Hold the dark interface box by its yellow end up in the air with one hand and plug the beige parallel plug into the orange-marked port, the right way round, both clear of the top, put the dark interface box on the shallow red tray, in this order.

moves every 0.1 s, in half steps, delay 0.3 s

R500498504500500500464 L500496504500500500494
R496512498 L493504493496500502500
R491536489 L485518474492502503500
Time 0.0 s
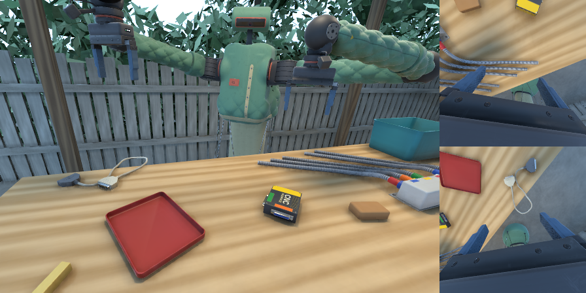C523 R427514399500600500408500539110e381477516 L568534407500600500408500539110e685496450

R486564478 L475536455487502505500
R481584470e514546469 L467546440483504506500
R482594468500498500500e516548468 L462552431481504508500
R482596466e518554466 L462552429481504510500
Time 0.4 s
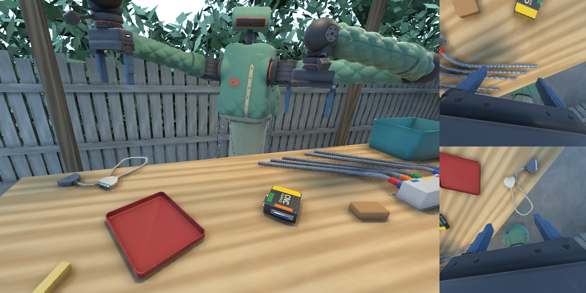C523 R426519397500600500408500539076e381479515 L566537403499600496408500540104e684497449

R484598466e523558460 L464554429479504510500
R482596468e525556461 L464552431479504510500
R482594468e527554463 L462552433479504510500
R482596468498498500500 L462554433478504512500
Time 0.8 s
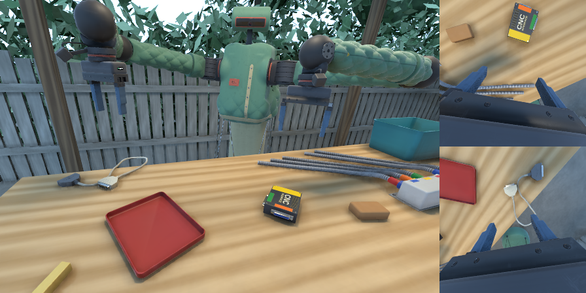C523 R422539389500600501408500538074e382487511 L559548389493599485409500542104e680500445

R483600470 L465560437478504512500
R485602474 L470570446479504510500e474532479
R490592485 L480568463481502510500
R497572496e521544476 L490558485485502508500
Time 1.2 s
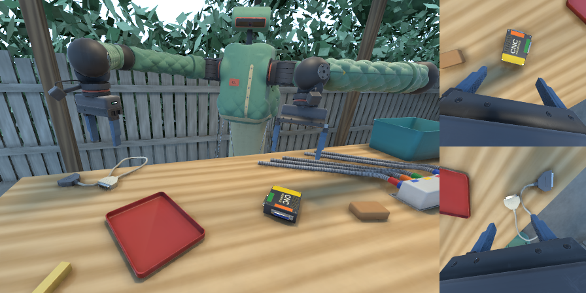C523 R419559382500600501407500537074e385497506 L551560374486595471410500544104e676505442

R500544504e518526482 L498538500489502505500
R500518504e516516486 L500516504
Re516514486
hold
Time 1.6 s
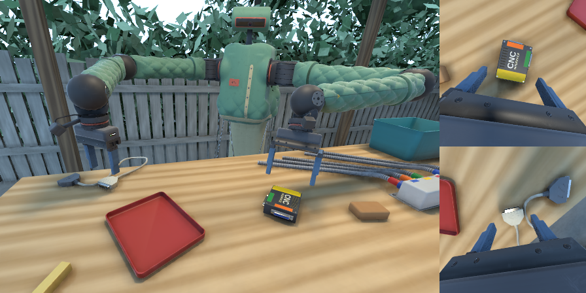C523 R417578379500600500407500537074e388507503 L548574367480590461411500546104e674511441

hold
hold
hold
R499494506 L500494504
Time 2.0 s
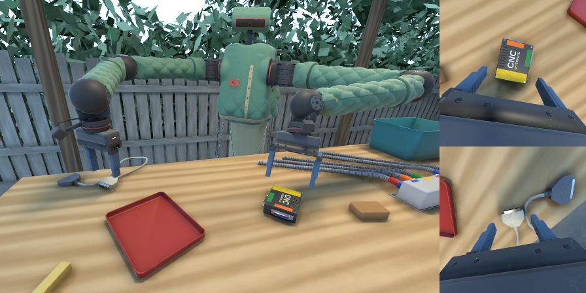C523 R417579379500600500407500537074e388508503 L548575368479589460411500546104e675512441

hold
R498494504 L498494504
hold
hold
R500508502 L500514502
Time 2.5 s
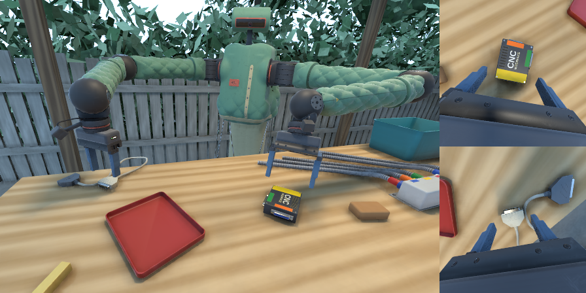C523 R417579379500600500407500537074e387508503 L548575368479589460411500546104e675512441

R500520502 L500530502
R500528502 L500540502
R500528502500498500500 L498540502498500502500e483516490
R500526504 L498536504e489512493
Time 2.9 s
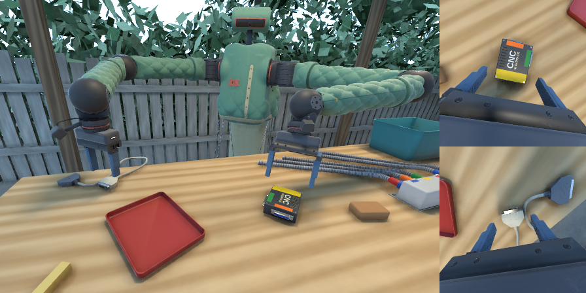C523 R417579379500600500407500537074e388508503 L548576368479589460411500546104e674512441

R500520504 L500528504
R500514504 L500520504
R500506502 L500512502
R500504502
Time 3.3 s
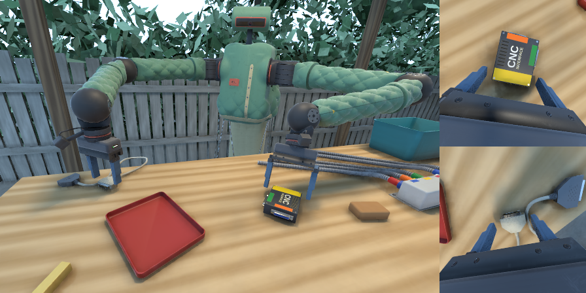C523 R417585379500600500407500536074e388511502 L547584367479589460411500546104e674515441

hold
hold
R500496504498500500460 L498496502500500500460
R500496504498500500460 L500496502500500500460
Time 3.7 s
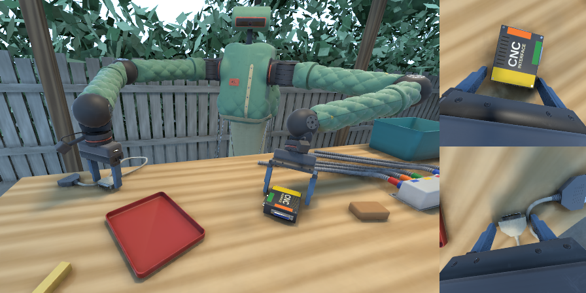C523 R417588379500600500407500536074e388513502 L548588368479589459411500546104e674516441

R498496504500500500460 L500496504500500500460
R500496502500500500460 L500496504500500500460
R500498502500500500490 L498496502500500500490
R500498502500500500490 L498496502500500500490
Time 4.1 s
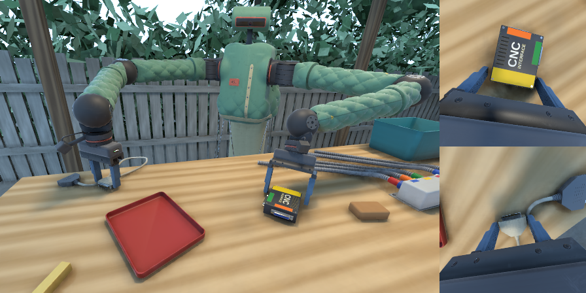C523 R417588379500600499407500536054e388513502 L547588367479589460411500546089e674516440

R500496504500500500490 L500496502500500500490
R500496504
hold
hold
hold
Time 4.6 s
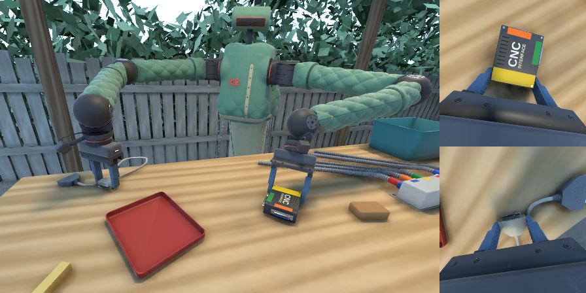C523 R417588379500600500407500536054e388513502 L548588367479589459411500546079e674516440

hold
R500486502500496500500 L498484504500502500500
R500474502500492500500 L498470504500506500500
R500462502500480500500 L496450503500518500500
R498458504500468500500 L494440503500528500500
R502454502500462500500 L478438499498534500500
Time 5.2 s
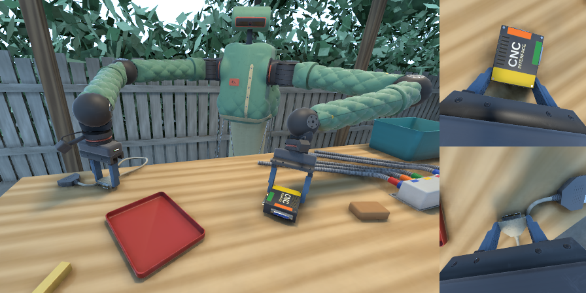C523 R417587379500600500406500535054e388512502 L547587367478589460412500547079e674516441

R506456501500462500500 L462446495498534500500e474486481
R515462496500462500500 L447462492500534500500e459490471
R519468492500462500500e527492473 L441472489500534502500e448498466
R525472489500462500500e532494470 L437482488500534502500e446506465
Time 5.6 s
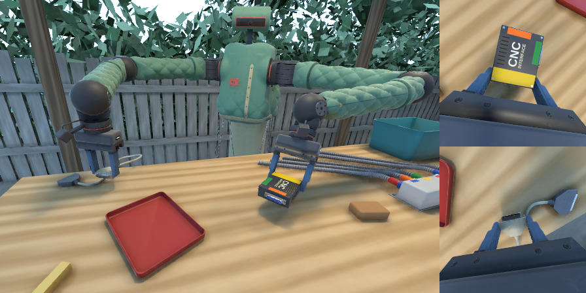C523 R418579379500600500401500513054e388509503 L545576367471589465423500564079e675513441

R530472487500462500500e534498468 L439484489498534500500e444504465
R536476488500460500500e536504466 L437486490498536500500e436506462
R534480488500460500500e536506466 L437486490498536500500e434506462
R534482488500462500500e538508466 L437488490500534502500
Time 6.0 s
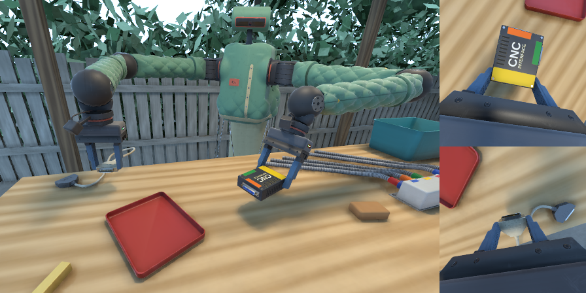C523 R422573377500600500401500486054e390506501 L533572364463589474441499581079e668511436

R536482488500462500500e541506465 L435488490500534502500e454506478
R536486488500462500500e541506465 L437488490498534502500e426518465
R534486488500462500500 L439490491498534500500e421524466
R536484486500462500500 L437488490500536500500e415520466
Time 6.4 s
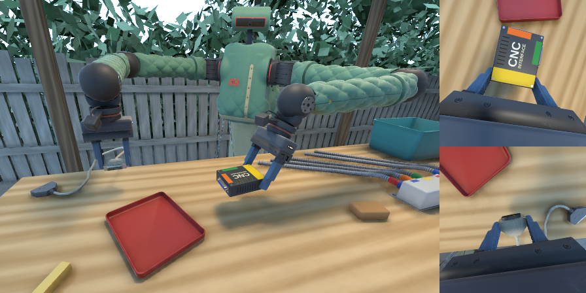C523 R429569373500600500409500459054e394505497 L520570362458589484463499593079e657511430

R536484486500462500500 L439488491500534500500
R536488488500462500500 L439488491498534500500
R536482486498462500500 L437486490498534502500
R536486488498460500500e544506465 L439488491500534502500
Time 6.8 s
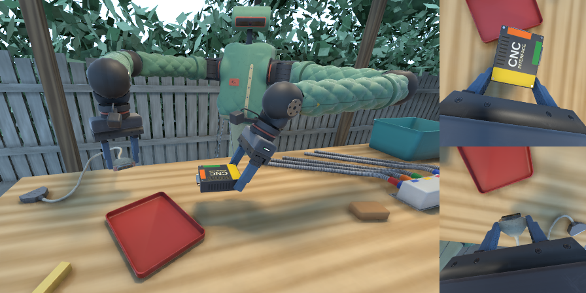C523 R437567370500600500423500436054e399503493 L507569359455589495488499599079e645513425

R536488488500462500500e549506464 L441488489500534500500
R538490486500462500500e551510464 L439488491498534500500
R536494488500464500500e548516468 L441492491498534500500
R531494490498474500500e544512469 L449490492500528500500
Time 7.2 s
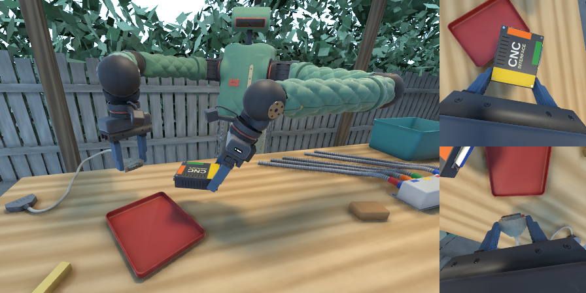C523 R444565367500600500444500417054e403503489 L495567356455589506512500599079e631515420

R525494493 L459490493500520500500
R514494498500496500500 L476490497
R508496501
L500494502500500502500
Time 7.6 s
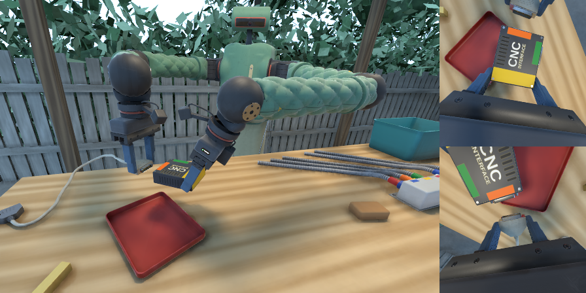C523 R451565364501600500462500407054e409503485 L483567354458589516534499594079e614515417

L500496504
hold
hold
hold
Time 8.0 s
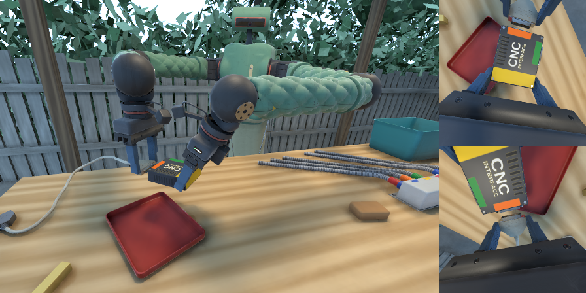C523 R453565363501600500463500407054e411503484 L481566354458589517537500593079e610515416

hold
hold
hold
hold
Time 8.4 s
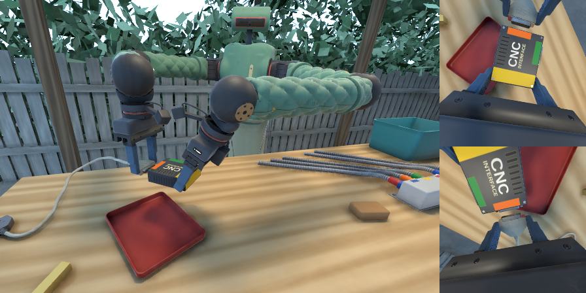C523 R453565363501600500463500407054e411503484 L481566354458589517537500593079e610516416

hold
hold
hold
hold
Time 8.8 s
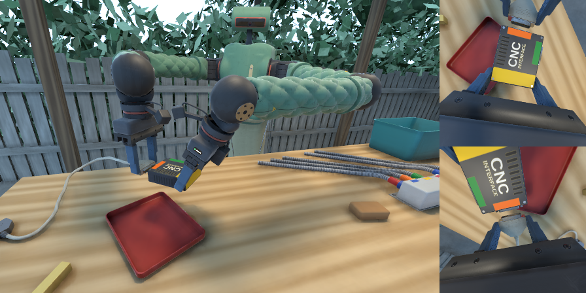C523 R453565363501600500463500407054e411503484 L481566354458589517537500593079e610516416

hold
R508494501498500502500
R514494500498498502500
R514494500
R510496499
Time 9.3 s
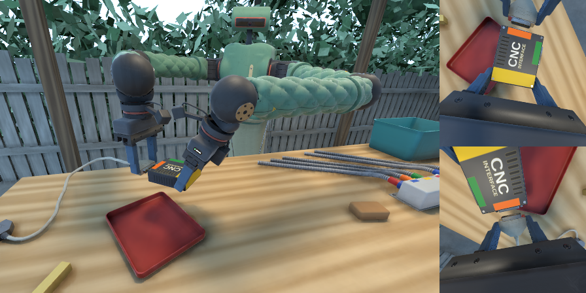C523 R453565363501600500463500407054e411503484 L481566354458589517537500593079e610516416

R504496498
R502496498
R508496497 L498494504
R514496498498498498500
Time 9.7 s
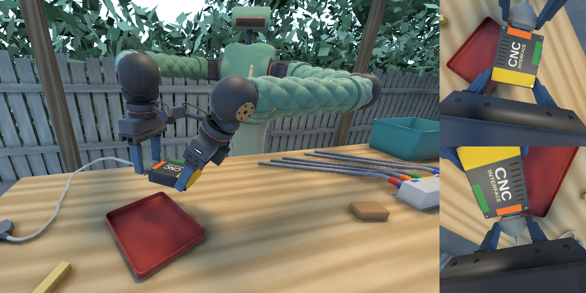C523 R455564362500600499464499407054e412503483 L482566354458589517537500593079e610516416

R514496500
hold
hold
hold
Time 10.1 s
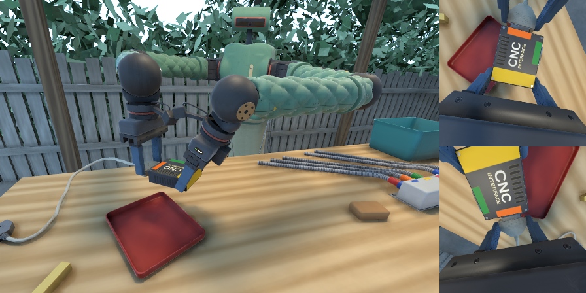C523 R456564361500600500464500407054e413503482 L482566353458589516536500593079e611515416

hold
R516496498497494496500
R523496495497490496500
R527496493497496496500
R527496497497506494500 L489496509502502502500
R522494499497512494500
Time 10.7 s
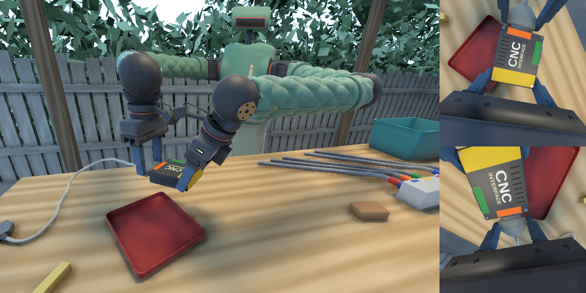C523 R457564361501600499466499406054e414503482 L483566353458589516536500593079e611515417

R518494500497508494500
R518494498497498496500 L482498514
R518494498497486496500
R520494498497484496500
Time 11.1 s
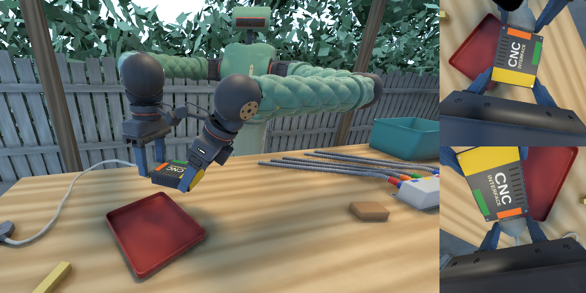C523 R458565360501600499462500408054e415504482 L483566352459590516536500593079e611515417

R518494498497488496500
R518494498497498496500
R520494500497508494500e526510483
R520494500499510494500
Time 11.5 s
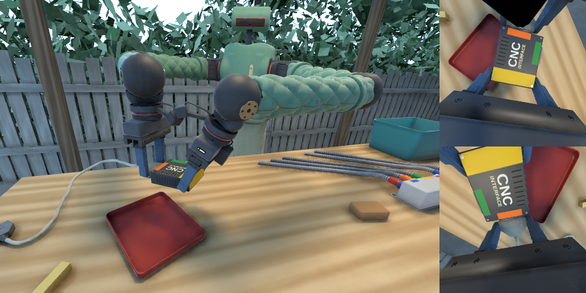C523 R459565360501600499467499405054e415504481 L483566353458590516536500593079e611515417

hold
R518492498497498496500 L482496512
R518492498497492496500
R518492500497494496500
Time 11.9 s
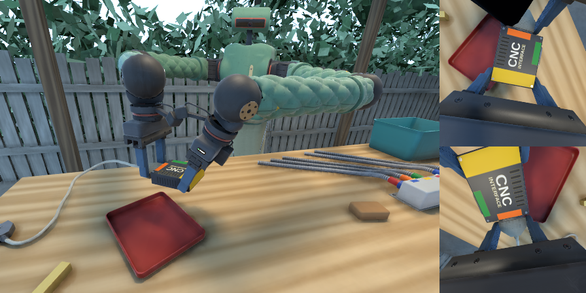C523 R459565360501600499464500407054e415503481 L483566352459590516537500593079e611515417

R516494500497498496500
R507494505498500498500
R495492509500500500500
R488492513500502502500
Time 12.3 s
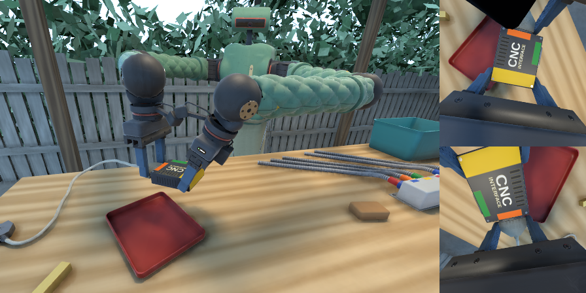C523 R459565360501600499465500406054e416503481 L483566352459590516536500593079e611515417

R484494512500502502500
hold
R493494505
hold
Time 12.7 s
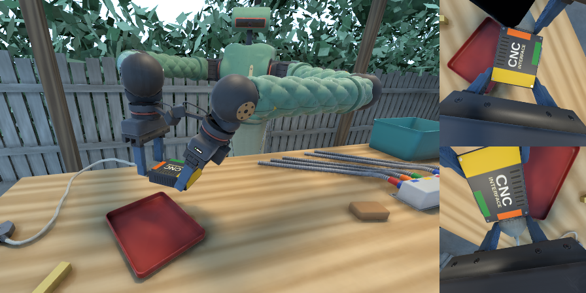C523 R457564361499600500464500407054e414503482 L481566354457589517537500593079e611516416

hold
R498496502
R502496502500498500518
hold
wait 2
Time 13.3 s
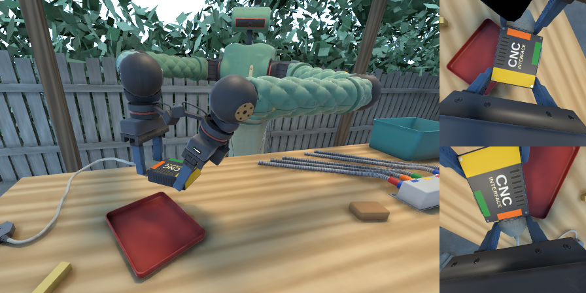C523 R457564362499600500463500407054e414503482 L481566354457589517537500593079e610516416

R498494504
R489478507
R476460511 L498496500
R459448519e491486509 L490502481500504502500
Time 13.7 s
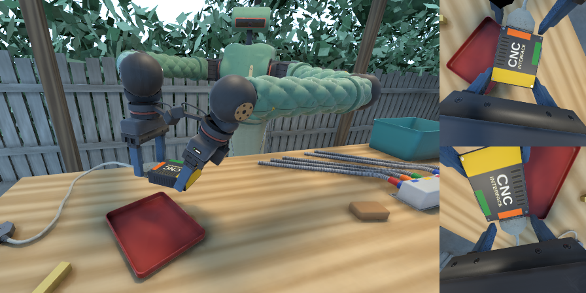C523 R457564362500600500464500407072e414503482 L481566354458589517537500593079e610516416

R443444525e482482514 L481508455502510502500
R432446530e476484519 L470516430502516502500
R430454530e478492515 L466524417500518504500
R445466524e486498512 L471532426500516504500
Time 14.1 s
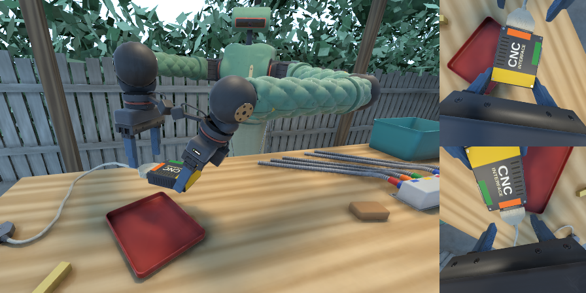C523 R453558363499600500464500407072e410500485 L481567352458589517538500592079e608516416

R457470519 L479540439500514502500
R476476515 L489544460500512502500
L496544485498510502500
R499494506 L502542498498506502500
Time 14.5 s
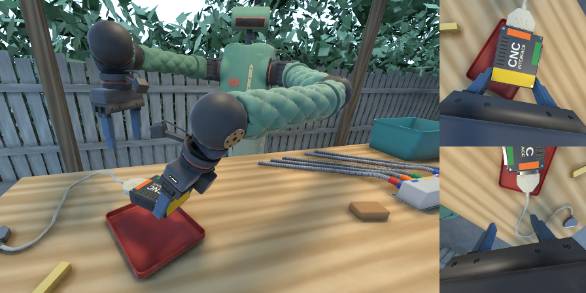C523 R439549368500600500464500407072e402495491 L475572336459588524549499587079e586519416

L503534504
R500498502 L501524506
L501514506
L502504504500500500500
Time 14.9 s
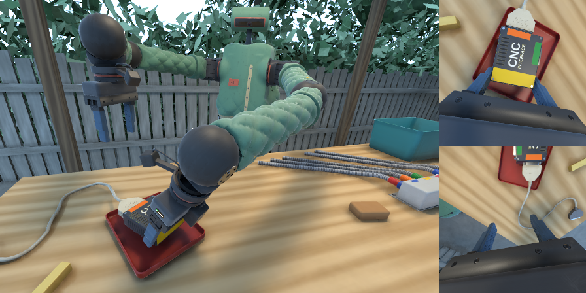C523 R436547370500600500464500407072e400494493 L473581330460588526555500583079e572524418

hold
L503496504500500500500
R500496502 L503496504
hold
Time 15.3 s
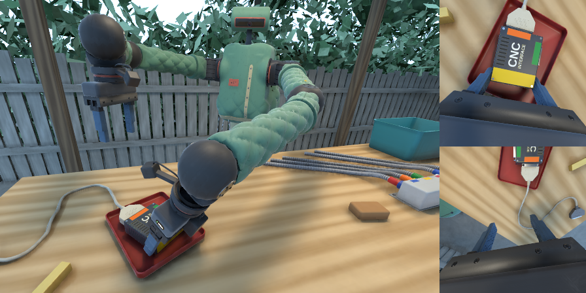C523 R436547370499600500464500407072e400494493 L472587330460588527556500583079e570526419

hold
R502496504 L501496506500500498513
hold
hold
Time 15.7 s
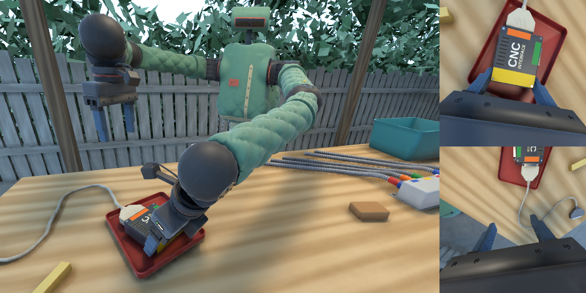C523 R436547370499600500464500407072e400494493 L473587330460588527556500583079e569526419

hold
L503490506
L503480506
L503460506
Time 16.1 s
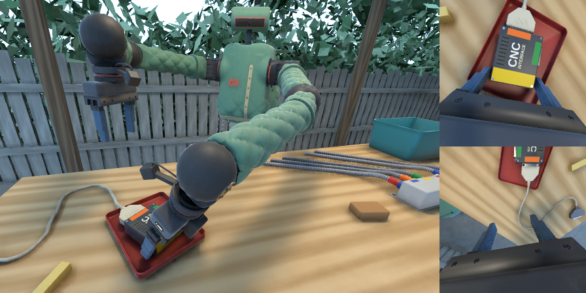C523 R436547370499600500464500407072e400494493 L473587330461588528556499583092e568526419

R502496502 L501440508e459474507
L501422506e459464507
L503410504e457464509
L501414506e450468510
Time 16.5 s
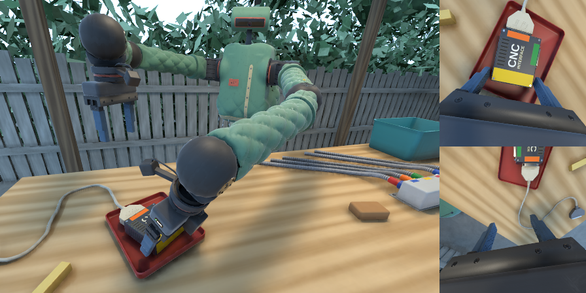C523 R436547370499600500464500407072e400494493 L473584330461588528556499583092e569525419

L501432506500500500500
L500454504
L500476504
hold
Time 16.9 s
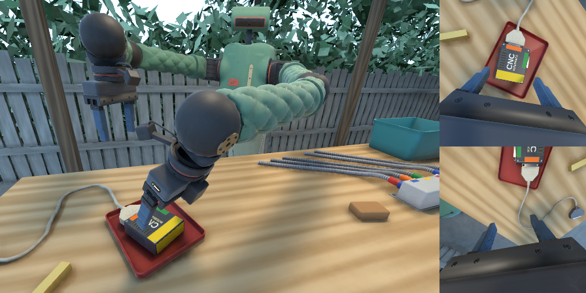C523 R436546370499600500464500407072e400493493 L473568330461588527556499583092e572516418

hold
hold
hold
hold
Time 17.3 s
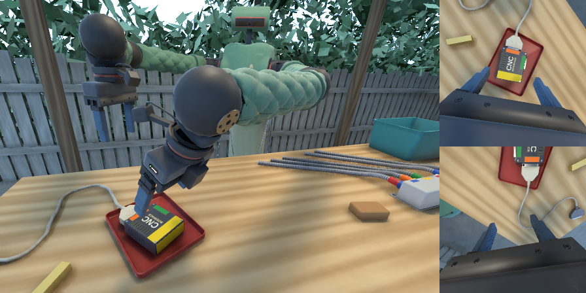C523 R436547370500600500464500407072e400494493 L472562330461588527556499583092e572513418

L503494506
hold
hold
hold
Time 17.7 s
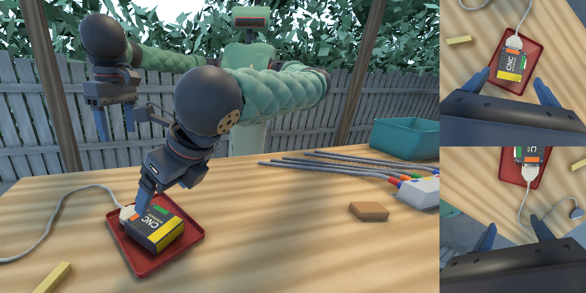C523 R436547370499600500464500407072e400494493 L473562330461588527556499583092e572513418

hold
hold
hold
hold
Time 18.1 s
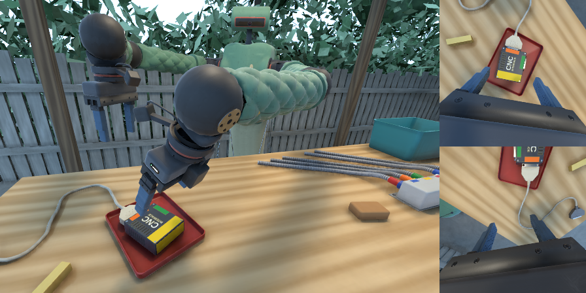C523 R436547370499600500464500407072e400494493 L473562330461588527556499583092e572513418

hold
hold
hold
hold
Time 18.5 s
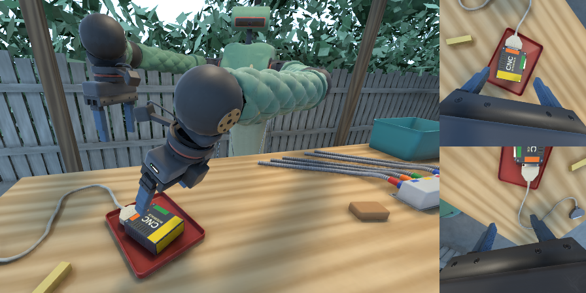C523 R436547370499600500464500407072e400494493 L473562330461588527556499583092e572513418

done
